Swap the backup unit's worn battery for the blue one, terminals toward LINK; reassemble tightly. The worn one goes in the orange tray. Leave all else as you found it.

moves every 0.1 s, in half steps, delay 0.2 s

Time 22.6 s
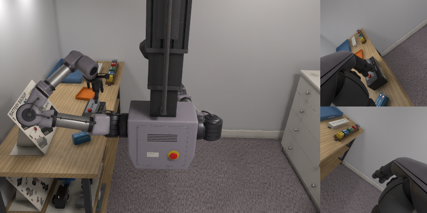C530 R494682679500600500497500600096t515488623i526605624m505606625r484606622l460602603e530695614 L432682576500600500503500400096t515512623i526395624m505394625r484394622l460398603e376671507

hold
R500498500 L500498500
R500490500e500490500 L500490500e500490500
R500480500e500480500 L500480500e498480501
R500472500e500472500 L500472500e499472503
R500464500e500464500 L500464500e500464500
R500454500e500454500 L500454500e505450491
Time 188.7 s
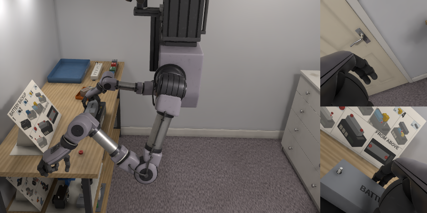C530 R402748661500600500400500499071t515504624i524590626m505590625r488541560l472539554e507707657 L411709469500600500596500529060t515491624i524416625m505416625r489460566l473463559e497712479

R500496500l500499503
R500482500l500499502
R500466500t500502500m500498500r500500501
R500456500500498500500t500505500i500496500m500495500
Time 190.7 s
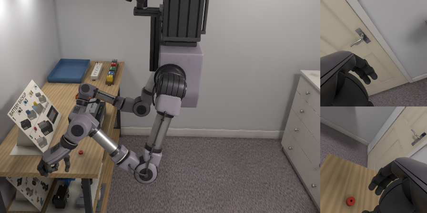C530 R401746588500600500473500404039t515520624i523574625m505573625r489540566l473538559e483711606 L411709469500600500596500529060t515491624i524416625m505416625r489460566l473463559e496712480

R499570489501474502500
R499542498499486503500
R500516500
R499502503500500500500
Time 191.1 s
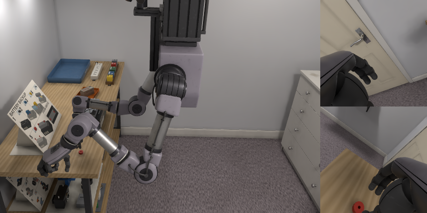C530 R401762582500600500498500400039t515520624i523574625m505573625r489540566l473538559e477708602 L411709469500600500596500529060t515491624i524416625m505416625r489460566l473463559e497712479

R501500502
hold
R500504500
R500526500
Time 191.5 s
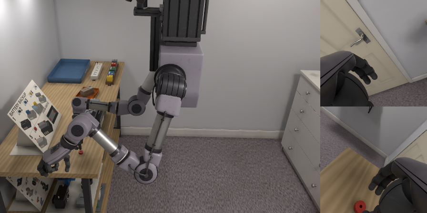C530 R401763583500600500499500400039t515520624i523574625m505573625r489540566l473538559e477708602 L411709469500600500596500529060t515491624i524416625m505416625r489460566l473463559e497712479

R500550500
R500558500
R500548500
R502528499
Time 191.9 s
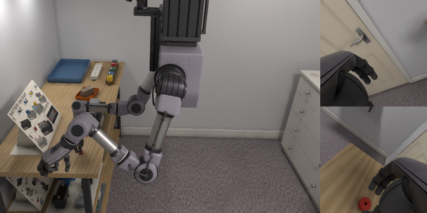C530 R401770583501600500498500400039t515520624i523574625m505573625r489540566l473538559e476708603 L411709469500600500596500529060t515491624i524416625m505416625r489460566l473463559e497712479

R502510499
hold
Rt500501500i500499500m500498500
Rt500504500i500495500m500494500
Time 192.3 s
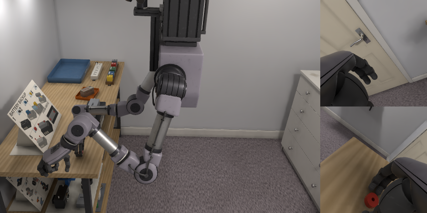C530 R401775583500600500498500400039t515520624i523574625m505573625r489540566l473538559e475707603 L411709469500600500596500529060t515491624i524416625m505416625r489460566l473463559e497712479

Rt500508500i499492500m500491500
Rt500510500i499490500m500495500
Rt500505500i500495500m500494500
Rt500503500i500496500
Rt500503499i500497499m500498499
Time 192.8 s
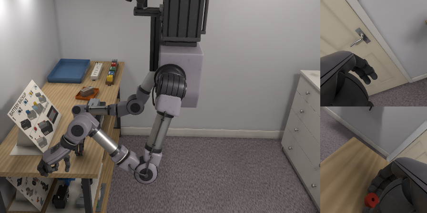C530 R401775582500600500498500400024t515527624i522566625m505566626r489540566l473538559e475707603 L411709469500600500596500529060t515491624i524416625m505416625r489460566l473463559e497712479

Rt501514496i499492498m500494497r500500498l500500498
Rt502524492i499488496m500490495r500500497
Rt503526490i499487495m500489495r500500497l500500497
Rt503526490i499485495m500488495r500500497
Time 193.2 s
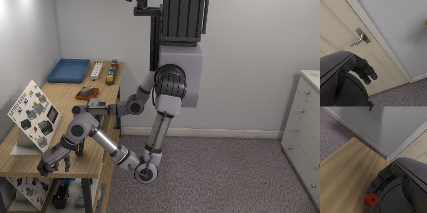C530 R401775582500600500498500400019t515530624i522563625m505563625r489540566l473538559e475707603 L411709469500600500596500529060t515491624i524416625m505416625r489460566l473463559e497712479

Ri499484495r500500497l500500498
Rr500500497l500500498
Rt503524491r500500497l500500498
Rt503522492i499486495m500490496r500501497l500501498
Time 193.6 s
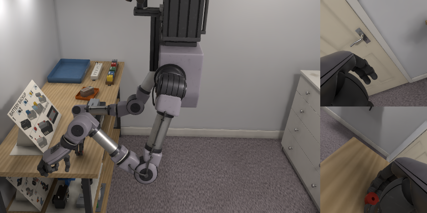C530 R401775582500600500498500400016t515532623i522563625m505562625r489540561l473538556e475707603 L411709469500600500596500529060t515491624i524416625m505416625r489460566l473463559e497712479

R500496500501498502500t503518494i499489496m500492497r500501497l500501498
R500480500501488502500t503516495i499490497m500493498l500501498
R499458503500478500500t502514496i499491497m500494498r500501498l500501498
R498428519500482500500t502513496
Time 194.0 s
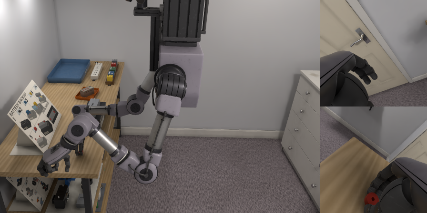C530 R401775583500600500499500400017t515531624i522563625m505562625r488541557l473539553e475708603 L411709469500600500596500529060t515491624i524416625m505416625r489460566l473463559e497712479

R499406540t502513496r500501499l500501499
R503414569r500501500
R503426596499500498500t502516495i499490497
R503434611t502518495i499489497m500493497
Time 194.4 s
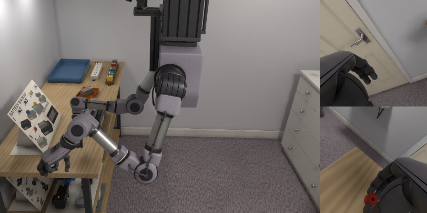C530 R401761586499600500510500400017t515531624i522563625m505562625r488542556l472540551e475707605 L411709469500600500596500529060t515491624i524416625m505416625r489460566l473463559e497712479

R502436614t502518494i499488496m500492497
R503436611
R504434613t502517494i499489496m500493497
R503436611t502516495
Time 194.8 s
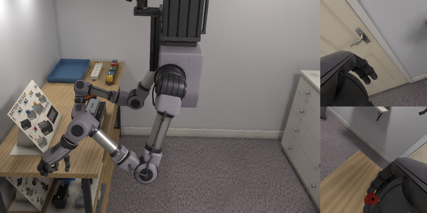C530 R401747607499600500510500400017t515531624i522563626m505562625r488543556l472540551e474708622 L411709469500600500596500529060t515491624i524416625m505416625r489460566l473463559e497711479

R500438610
R502448605
R503466591t502518494
R502500556
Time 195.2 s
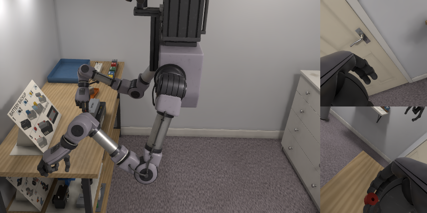C530 R402733630499600500510500400017t515531624i522563625m505561625r488543556l472540551e473702644 L411709469500600500596500529060t515491624i524416625m505416625r489460566l473463559e497711479

R500528520
R502530499
hold
hold
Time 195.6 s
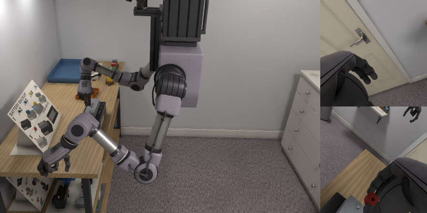C530 R402732642500600500510500400017t515531624i522563625m505561625r488543556l472540551e474698653 L411709469500600500596500529060t515491624i524416625m505416625r489460566l473463559e497712479

hold
hold
hold
R500514500
R503526501
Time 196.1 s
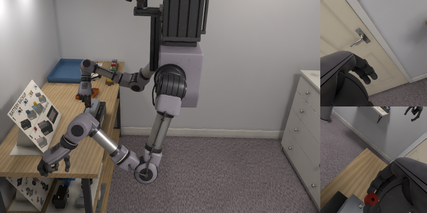C530 R402733642500600500510500400017t515531624i522563625m505561625r488543556l472540551e474698653 L411709469500600500596500529060t515491624i524416625m505416625r489460566l473463559e497712479

R503526501
R501518502
R500514500
R500512500
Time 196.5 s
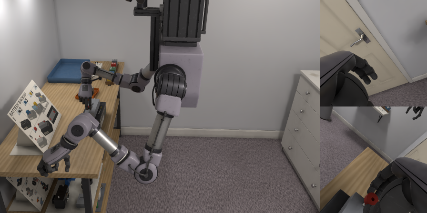C530 R402737642500600500510500400017t515531624i522563625m505561625r488543556l472540551e474699652 L411709469500600500596500529060t515491624i524416625m505416625r489460566l473463559e497712479

R500508500
hold
hold
R500504500
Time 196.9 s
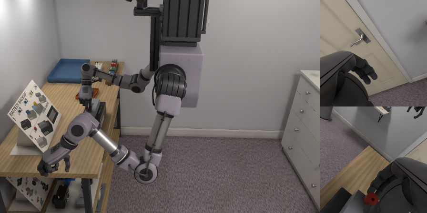C530 R402740643500600500510500400017t515531624i522563625m505561625r488543556l472540551e474699651 L411709469500600500596500529060t515491624i524416625m505416625r489460566l473463559e497712479

R500506500502504499500
R500506500500522500500
R500502500500548500500
R503500501500578500500t502519493i499488496
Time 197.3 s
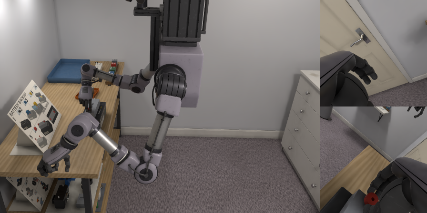C530 R402741643500600500509500400017t515531624i522563625m505562625r488543556l472540551e475699651 L411709469500600500596500529060t515491624i524416625m505416625r489460566l473463559e497712479

R503502501500598500500
R503502501501608502500t502520493i499487496
R502500499501608502500m500491497
R502500499501610502500t503521493i499486496
